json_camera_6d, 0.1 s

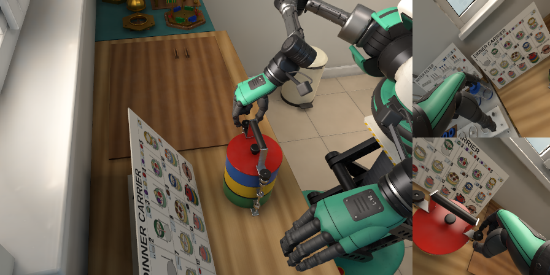R 108 -41 874, -2 68 73, -99 11 -13, 17, tips 16 24 124, 15 69 126, 6 44 71, -10 40 63, -22 41 57. L 183 158 520, -2 67 74, 98 -12 14, 96, tips 15 12 123, 21 -106 124, 4 -106 125, -13 -107 122, -28 -104 102. Base. Camera 802, 2 -67 -74
{"right": {"position": [0.108, -0.041, 0.874], "rotation": [0.169, 0.722, -0.671, -0.985, 0.112, -0.128], "gripper": 0.017, "thumb": [0.016, 0.024, 0.124], "index": [0.015, 0.069, 0.126], "middle": [0.006, 0.044, 0.071], "ring": [-0.010, 0.040, 0.063], "little": [-0.022, 0.041, 0.057]}, "left": {"position": [0.183, 0.158, 0.520], "rotation": [-0.180, -0.732, 0.657, 0.983, -0.118, 0.138], "gripper": 0.096, "thumb": [0.015, 0.012, 0.123], "index": [0.021, -0.106, 0.124], "middle": [0.004, -0.106, 0.125], "ring": [-0.013, -0.107, 0.122], "little": [-0.028, -0.104, 0.102]}, "base": [0.000, 0.000, 0.000]}

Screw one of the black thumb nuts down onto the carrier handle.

{"right": {"position": [0.108, -0.041, 0.874], "rotation": [0.169, 0.722, -0.671, -0.985, 0.112, -0.128], "gripper": 0.011, "thumb": [-0.001, 0.030, 0.124], "index": [0.030, 0.064, 0.126], "middle": [0.006, 0.044, 0.070], "ring": [-0.010, 0.040, 0.063], "little": [-0.021, 0.041, 0.056]}, "left": {"position": [0.183, 0.158, 0.520], "rotation": [-0.180, -0.732, 0.658, 0.983, -0.118, 0.138], "gripper": 0.096, "thumb": [0.015, 0.012, 0.123], "index": [0.021, -0.106, 0.124], "middle": [0.004, -0.106, 0.125], "ring": [-0.013, -0.107, 0.122], "little": [-0.028, -0.104, 0.102]}, "base": [0.000, 0.000, 0.000]}
